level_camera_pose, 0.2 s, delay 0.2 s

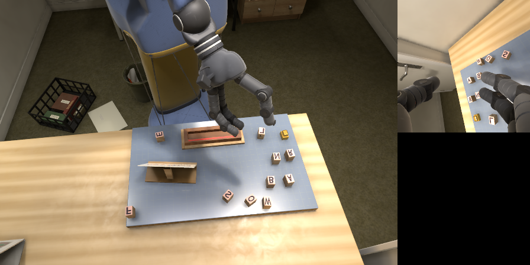R 95 496 332, 47 69 -55, -70 67 24, 69, tips 0 -53 177, 15 38 178, -15 38 178. Camera 1572, -4 85 53, 100 4 0
R524624333547569445430567524069t500500500i500500500m500500500

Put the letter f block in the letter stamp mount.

R508629324551574457446567551041t500519500i500490500m500490500
